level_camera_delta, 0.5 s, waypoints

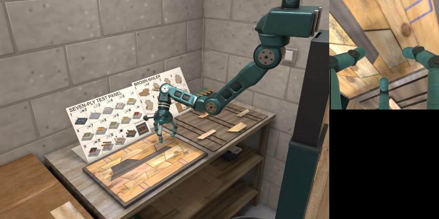R -28 786 1293, 0 100 1, 30 -1 95, 73, tips 0 -45 153, 39 22 153, -39 22 153. Base. Camera 867, -1 44 90, 100 3 0

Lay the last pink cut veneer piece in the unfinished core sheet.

R492523537498500506501t500500500i500500500m500500500 B500500500
